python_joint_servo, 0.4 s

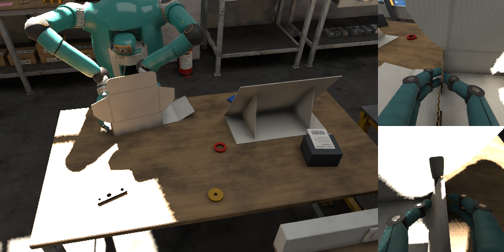R joints 110 46 -121 113 -155 53 30, 562 -95 39, 74 12 -66, 17 -99 0, 32, tips 0 -26 145, 12 23 147, -12 23 147. L joints 99 37 -112 123 -159 100 45, 494 115 54, 87 20 -46, 21 -98 -1, 0, tips 0 9 145, 12 -5 146, -12 -5 147. Torso joints 470. Base. Camera 1594 70 902, -74 13 -66, 17 99 0
right.servo_j([1.927, 0.795, -2.109, 1.965, -2.709, 0.929, 0.524])
right.gripper.move(0.032)
right.move_thumb(0.000, -0.026, 0.145)
right.move_index(0.012, 0.023, 0.147)
right.move_middle(-0.012, 0.023, 0.147)
left.servo_j([1.731, 0.649, -1.948, 2.153, -2.766, 1.744, 0.786])
left.gripper.move(0.000)
left.move_thumb(0.000, 0.009, 0.145)
left.move_index(0.012, -0.005, 0.146)
left.move_middle(-0.012, -0.005, 0.147)
torso.move(0.470)
base.move(0.000, 0.000, 0.000)

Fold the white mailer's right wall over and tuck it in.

right.servo_j([1.901, 0.788, -2.104, 1.954, -2.747, 0.943, 0.539])
right.gripper.move(0.025)
right.move_thumb(0.000, -0.027, 0.145)
right.move_index(0.012, 0.013, 0.147)
right.move_middle(-0.012, 0.015, 0.147)
left.servo_j([1.725, 0.638, -1.962, 2.135, -2.782, 1.752, 0.788])
left.move_thumb(0.000, -0.012, 0.133)
left.move_index(0.012, 0.014, 0.137)
left.move_middle(-0.012, 0.010, 0.139)
